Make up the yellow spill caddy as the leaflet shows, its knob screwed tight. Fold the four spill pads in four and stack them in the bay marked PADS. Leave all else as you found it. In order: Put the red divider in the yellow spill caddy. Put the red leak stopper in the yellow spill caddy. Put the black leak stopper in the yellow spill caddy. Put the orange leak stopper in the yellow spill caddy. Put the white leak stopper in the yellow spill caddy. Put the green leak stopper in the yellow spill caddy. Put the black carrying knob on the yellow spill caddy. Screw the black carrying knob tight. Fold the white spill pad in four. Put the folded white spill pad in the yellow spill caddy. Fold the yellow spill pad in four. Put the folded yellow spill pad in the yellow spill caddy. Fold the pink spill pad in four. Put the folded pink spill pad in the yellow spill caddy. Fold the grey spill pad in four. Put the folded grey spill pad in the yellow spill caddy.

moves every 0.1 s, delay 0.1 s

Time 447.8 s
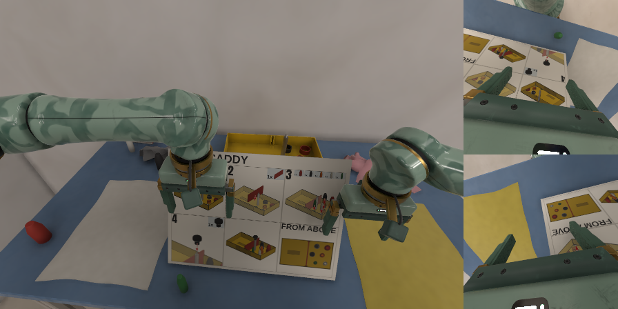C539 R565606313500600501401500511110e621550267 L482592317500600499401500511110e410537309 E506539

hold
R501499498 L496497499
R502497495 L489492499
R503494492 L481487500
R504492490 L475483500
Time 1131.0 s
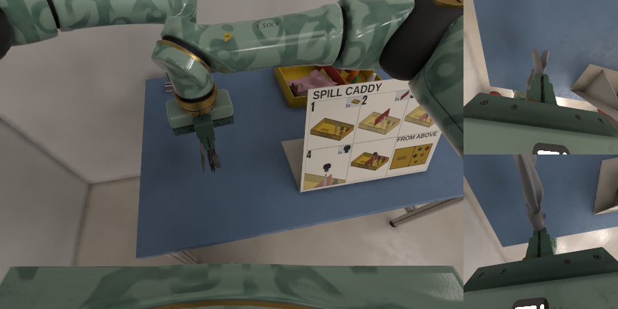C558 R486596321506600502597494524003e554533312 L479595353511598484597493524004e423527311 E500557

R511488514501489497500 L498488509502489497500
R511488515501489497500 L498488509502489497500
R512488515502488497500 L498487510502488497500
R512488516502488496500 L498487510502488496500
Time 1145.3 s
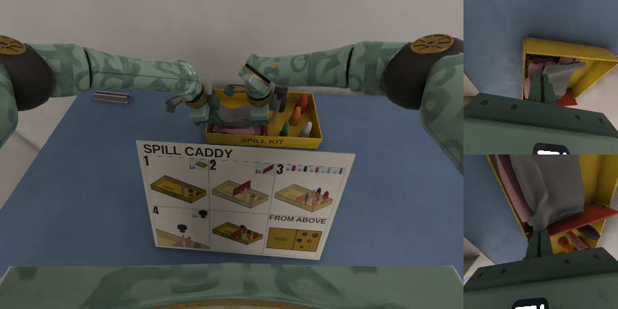C558 R523628365517597519507479598003e563545311 L489630366537591517508479597004e424544311 E500557

hold
hold
hold
hold
R500501500500500500513 L500501499500500500512
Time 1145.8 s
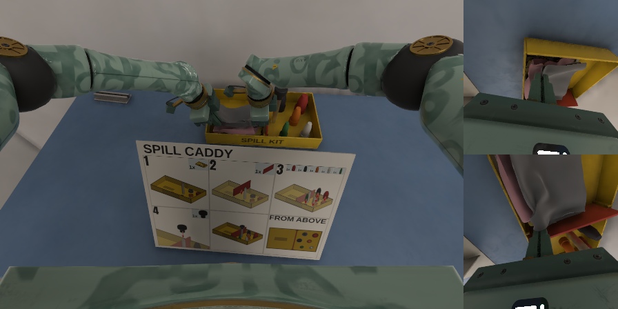C558 R523629365517597519508479598003e563545311 L489630366537591517508479597004e424545311 E500557

R500502500 L500502499
L500502500
hold
R500500499 L500500499
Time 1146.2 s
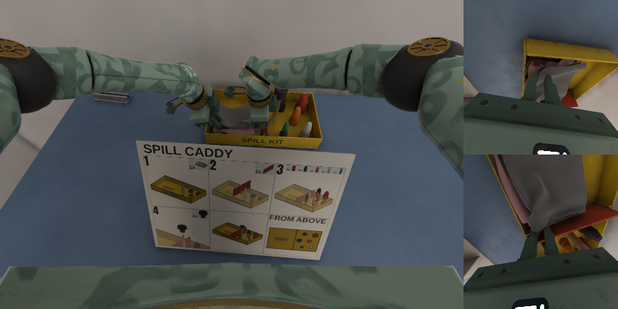C558 R523629365517597519507479598016e563546311 L489631366537591517508479597016e424545311 E500557

hold
hold
hold
R500493499 L500493499
R500486499500500501500 L500485499
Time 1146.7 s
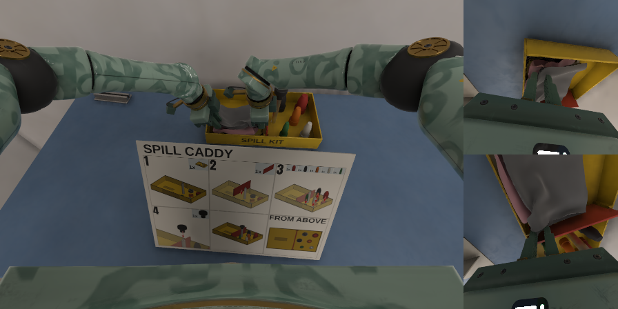C558 R523629365517597519508479598016e563546311 L489631366537591517508479597016e424545311 E500557

R500482499 L499480499
R501481498500499501500 L499480498500499501500
R501480497 L498478498
R501478498500500501500 L498477498500500502500e498479500
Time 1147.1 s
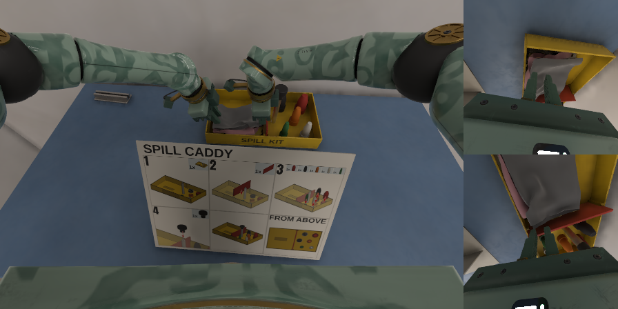C558 R523623365516597519507479598016e565541311 L489623365536592517507479597016e422540311 E500557

R499477498500500502500 L497476498500500502500
R499478497500499502500 L496476497500499503500
R499479496500499502500 L493477496500499504500
R498479496500499502500 L492477496500498504500
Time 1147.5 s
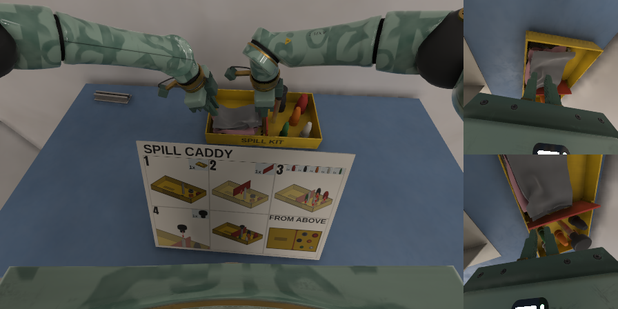C558 R523613364513597520507479598016e569535311 L487614365533593518507479597016e420531311 E500557

R498480497500499502500 L491478496500498504500
R498481497500499502500 L491480497500499505500
R497484497500499502500e503494500 L492483497500499505500e502481497
R498487498500499502500 L493486497500498504500
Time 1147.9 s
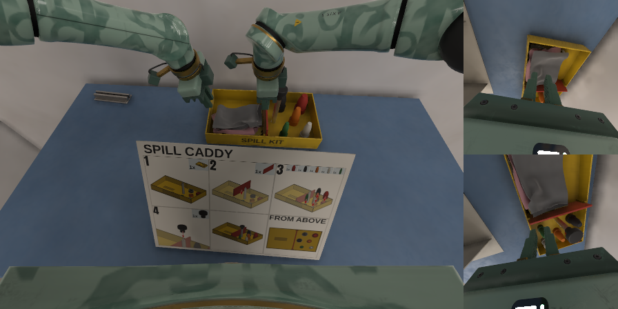C558 R522605362510597520506479598016e572530310 L483604363526595519506479598016e418522310 E500557

R499492498 L496491497
L499496499500500501500
hold
L500500500
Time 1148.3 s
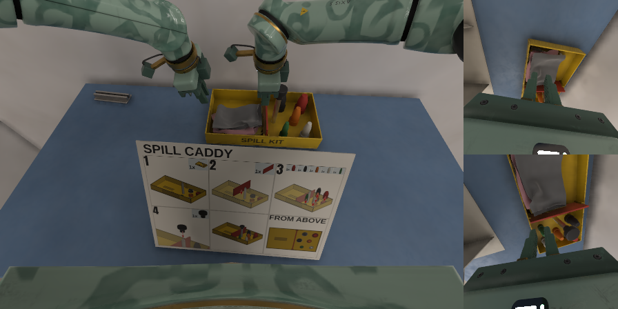C558 R521601362508598521505479598016e574528310 L481600362522595519505479598016e419517309 E500557

hold
hold
R502491498499500501540 L497492497499500501540
R504483497499500502540 L494483496499499502540
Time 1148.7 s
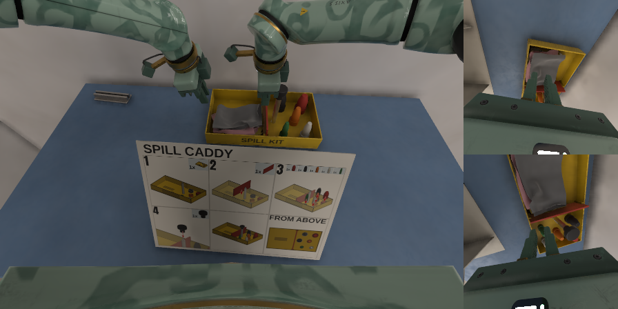C558 R521601362508598520505479598016e573528310 L481600362522596519506479598016e419518309 E500557

R505478495499499502540 L493478495499499503540
R506477494499499502540 L491477494499499503540e491491495
R507475494499499502540 L489475494499499503540e488490493
R507473493499499501525 L488473493499499503520
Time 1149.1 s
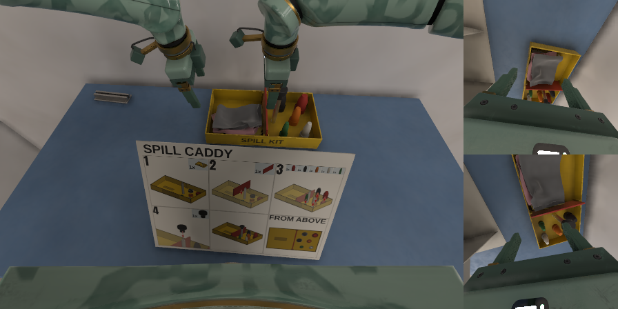C558 R523591360504598519505481598095e578523308 L477591360518597518505481598101e416513307 E500557

R509472492499499501500 L488472492499499503500
R511472491498500501500 L488472491499499503500
R512472491498500501500 L488471490498499503500
R512472491499499501500 L487472490498499503500
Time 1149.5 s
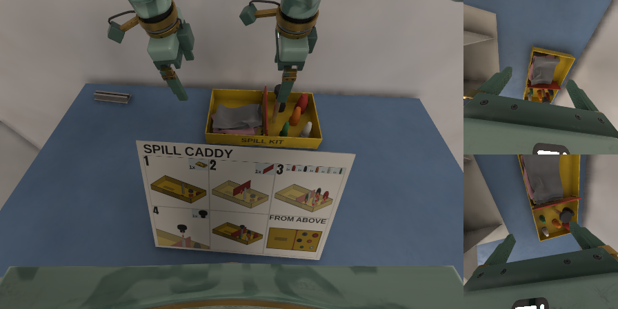C558 R528579356503598517505483598110e584517305 L472579357513598517504482598110e411506303 E500557

R512472490499499501500 L486473490498499502500
R513473489 L485473489499499502500e487490489
R513474490498500500500 L485474489499499502500e487492489
R513476490 L485476489499499502500
